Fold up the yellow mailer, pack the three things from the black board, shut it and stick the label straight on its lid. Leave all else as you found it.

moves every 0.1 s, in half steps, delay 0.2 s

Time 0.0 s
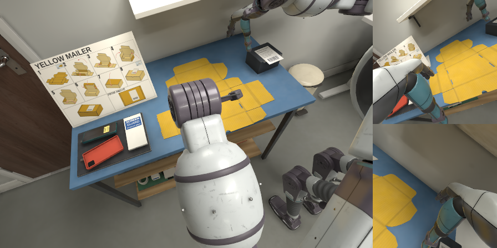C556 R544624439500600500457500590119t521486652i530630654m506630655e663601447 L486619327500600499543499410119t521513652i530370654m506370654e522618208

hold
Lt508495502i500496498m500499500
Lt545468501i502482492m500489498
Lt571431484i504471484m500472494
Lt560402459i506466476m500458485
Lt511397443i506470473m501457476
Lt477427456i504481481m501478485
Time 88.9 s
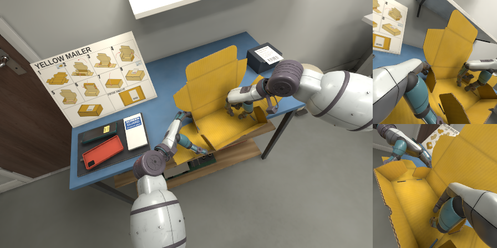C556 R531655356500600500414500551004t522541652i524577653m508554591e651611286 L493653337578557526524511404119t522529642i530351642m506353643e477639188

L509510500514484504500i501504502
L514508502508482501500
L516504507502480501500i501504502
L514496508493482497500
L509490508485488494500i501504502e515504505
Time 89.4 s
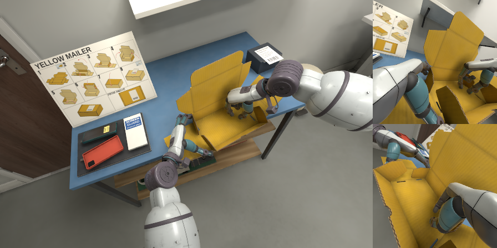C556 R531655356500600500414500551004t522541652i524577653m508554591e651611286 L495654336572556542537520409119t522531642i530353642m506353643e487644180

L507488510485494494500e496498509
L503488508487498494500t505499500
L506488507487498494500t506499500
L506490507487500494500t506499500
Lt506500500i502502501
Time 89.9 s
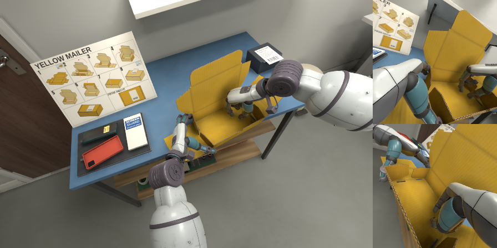C556 R531655356500600500414500551004t522540652i524576653m508554591e651611286 L496652337571557541544510411119t519530642i529354643m506353643e490645181

L502502505496500498500
Li503502501
L504504506
hold
Lt502501500
Lt501501500
L504506506503502503500
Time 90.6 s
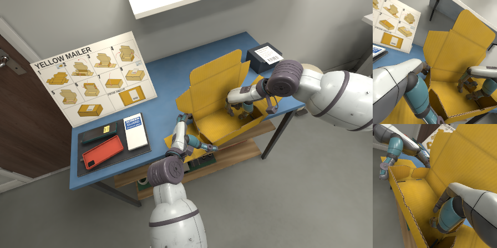C556 R531655356500600500414500551004t522540652i524576653m508554591e651611286 L497651337572557539545505411119t523530642i530354643m506353643e490644182

L503512508508502506500
L503510508
L504500506498500499500t499500500i503502502
L506496507491502496500t498499500
L504500506t498499500
L504504506
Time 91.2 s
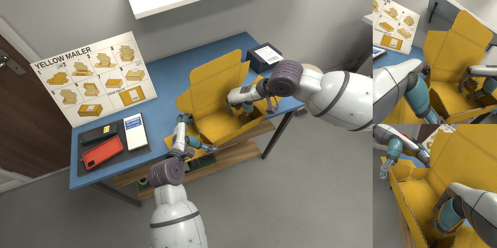C556 R531655356500600500414500551004t522540652i524576653m508554591e651611286 L497652337572557541545508411119t524531642i530353643m506353643e491645182

L504506506
hold
Li502504501
hold
R506534496 Li502504501
R506502496
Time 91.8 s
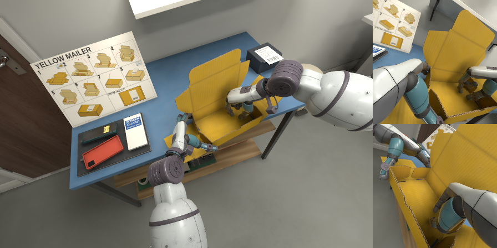C556 R531655356500600500414500551004t522540652i524576653m508554591e651611286 L497651337572557540545505411119t522531642i530353643m506353643e490644183

R507464499 Li502503502
R510436502500490500500t500497501
R515418505501482503500i500502500m500500502
R521430503501478503500 Lt499499501
R514454502501484503500t500499500 Li499502501
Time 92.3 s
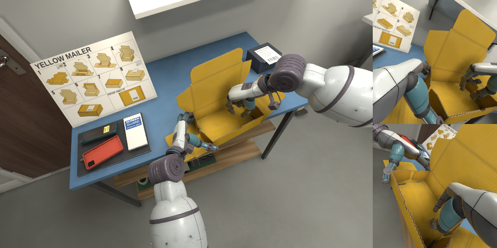C556 R532648356501600500413501549010t521536653i523580654m508554591e653609288 L497651338573557538544504410119t522531642i532355643m506353643e490645183

hold
R502504501 Li499502501
Li499502501
Lt499499500
Li498501501
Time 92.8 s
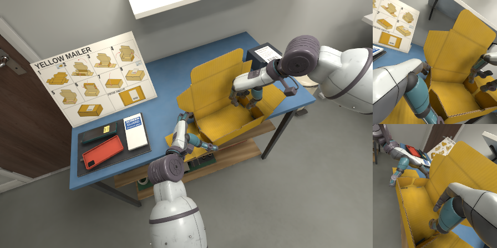C556 R535638356499600501408499539012t521535653i523581654m508554593e656604290 L497651338573557538544504410119t522531642i531355643m506353643e490644183

R500494500500498500500 L500500500
R501476503501496503500 Lt499499500
R509458508501490507500
R532456516501480512500
R552460525502470514500 Li500502501
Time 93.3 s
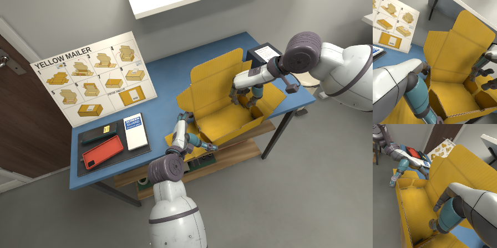C556 R535635357498600501407498538013t521534653i523581654m508554593e656603291 L497651338573557538544504410119t520530642i529354643m506353643e490644183

R564464533504468517500 Lt501500500
R563464534501466518500
R564464533501466518500
R562468532501466518500
R563482534499470517500 Li501502500
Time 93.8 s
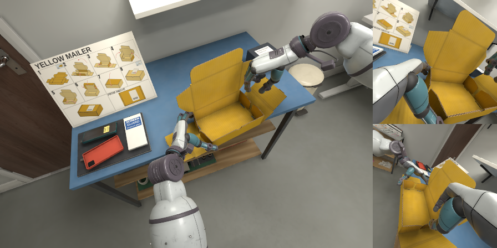C556 R548625364485599502402485512013t521534653i523581654m508554593e665598291 L497651338573557538544504410119t521530642i529354643m506353643e490644183

R565496535496470518500
R565504535496470520500
R565504537496470520500
R563504536496470520500 Li500502501
R559508535496470518500 Lt501500500
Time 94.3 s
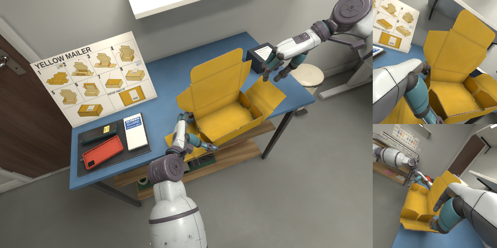C556 R563621371468595495406468487013t521534653i523581654m508554593e668596292 L497651338573557538544504410119t521530642i530354642m506353643e490644183

R545526526495474515500
R531540518494478515500 Li500501501
R524548515492480514500
R520552513492482514500
R516562509494488513500 Li500502502
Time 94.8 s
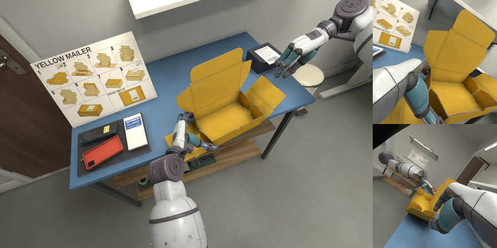C556 R575626378456588483418453468013t521534653i523581654m508554593e660594296 L497651338573557538544504410119t522530642i530354642m506353643e490644183

R509568504494496508500 Lt500501501
R503546499496500505500
R500516500
Lt498499500
Lt497499500
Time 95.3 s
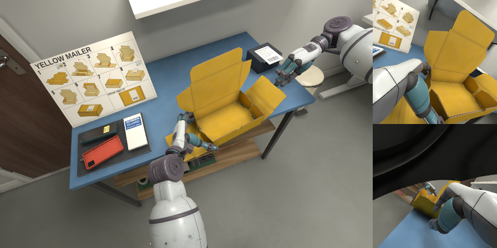C556 R577638379448582476425443466013t521534653i523581654m508554593e649595299 L497651338572557538544504410119t522532642i530353643m506353643e490644183

Lt498498500i500502500
Lt500499500
R507510494500502500500 Lt501499500i500502500
R514522489499504502500 Lt501499500
R495524476498504504500e523522477
R459510469 Lt500499500
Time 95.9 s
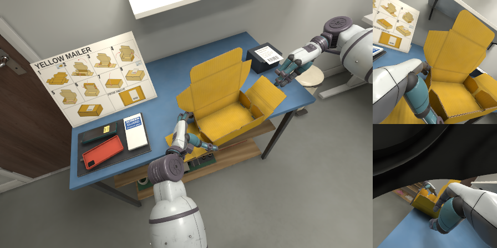C556 R577638379449583477425444466013t521534653i523581654m508554593e650595299 L497651338573557538544504410119t521531642i530354643m506353643e490644183

R437486466498500504500
R433468468498500505500
R440460472496500509500
R442468472495500511500 Li499502501
R451482476
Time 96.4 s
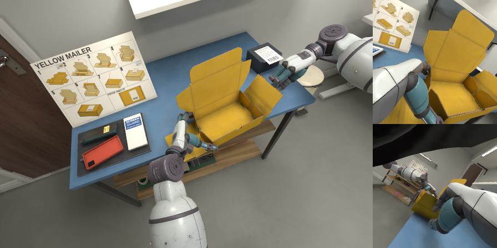C556 R568638372446581476426441468013t521534653i523581654m508554593e652601294 L497651338573557538544504410119t521530642i530354642m506353643e490644183

R462494483498502505500
R471502487498502504500i499500501
R473506486498500504500 Lt501501500i500502502
R468506484499500506500
R461508480497500507500e486514492 Li501503502
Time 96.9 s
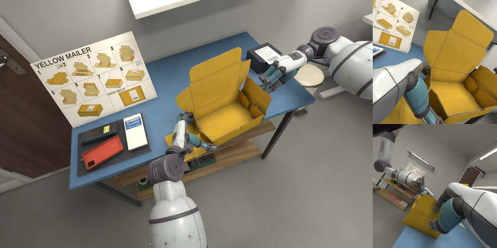C556 R557634367442577475429437470013t521534653i523581655m508554593e650605292 L497651338573557538544504410119t521530642i529353642m506353643e490644183

R457514479500500500500i500501500
R460516482505500489500
R469518486510500476500i499504500
R478516490515500467500
R485510494516500463500i499505501
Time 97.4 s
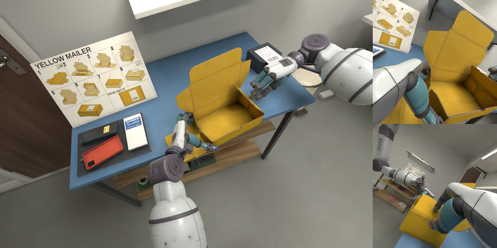C556 R548636362442577475429437469011t521535653i523578655m508554593e647608290 L497651338573557538544505410119t521531642i530354643m506353643e490644183

R487510494516500463500i499504501
R490512493516500463500 Li501503501
R491512496517500466500
R495512498517500466500e506470522
R495514498515500465500
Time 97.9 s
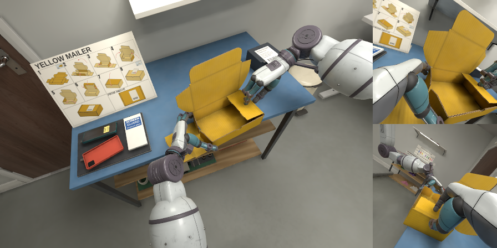C556 R545640361468594486414465463013t521535653i523582655m509554593e649603294 L497651338573557539544504410119t521531642i530354643m506353643e490644183

R495516498515500467500 Lt501499501
R496522498513500471500i500499500
R500524500509500480500i500499499 Lt501499500
R502524501 Li500502500
R504520502502500496500
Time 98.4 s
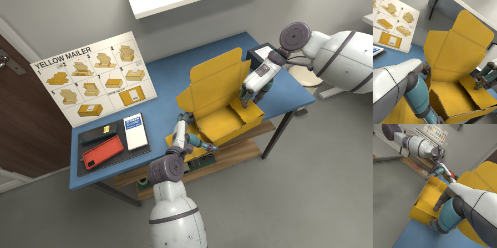C556 R545643361495600498408495460013t521535653i523583655m509554593e649597298 L497651338573557538544504410119t522531642i530354643m506353643e490644183

hold
Ri500499500 Lt500499500i499501501
hold
Ri500498501 Lt499500500
R502504501499500502500t500503500i499502501
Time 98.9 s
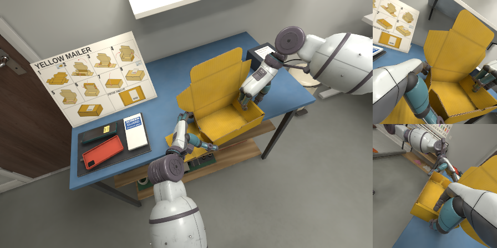C556 R545646361500600500408500460013t521535653i523583654m509554593e648597299 L498651338573557538544504410119t522530642i530354642m506353643e490644183

R503504503498498505500t501505500i500502500 Lt499501500
R506504507495498507500t500505500
R508502508495500511500t500505500
R508502508494500515500t500504500
R510504507493500516500t500504500 Li500501501
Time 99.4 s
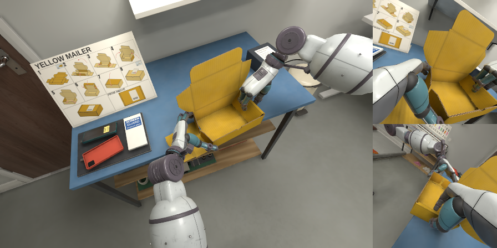C556 R545647361497600499409497460010t522539653i523586655m509554593e648597298 L497651338573557538544504410119t521530642i530354643m506353643e490644183

R509502504492500518500t500501499i500497499
R507502503492500518500t501504498i501492498m500500498
R505502504493500516500m500500497
R503502503495500511500t501506499i501492499m500500497
Rt501507498m500500497
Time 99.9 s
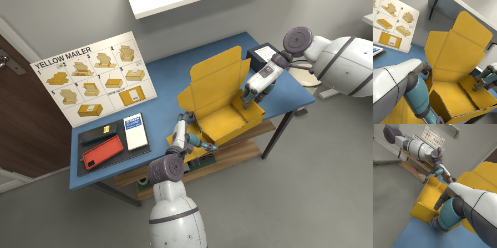C556 R547647362484598493410483460008t521541653i523586655m509554592e649600296 L497651338573557538544504410119t521530642i530354643m506353643e490644183

Rt501508498i501492499
Rt501508498i501491498m500500498 Li501500500
hold
Rt501510498i501490498m500500498
R498500499t500510497i501490498
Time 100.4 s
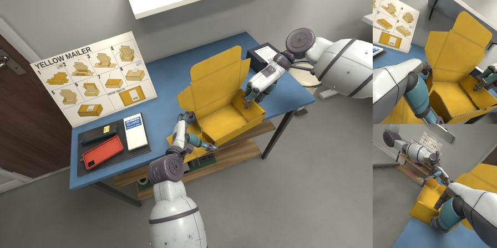C556 R547647362479597491411477461006t522543653i523584655m509554588e649601295 L497651338573557538544504410119t521530642i530355643m506353643e490644183

R497500497t501511496i502489497
Rt501512496i502488497m500500499 Li500499500
Rt501513496i502487497 Lt501500500
Rt501513496m500500499
Rt501513496i501488497m500500499 Li500501500
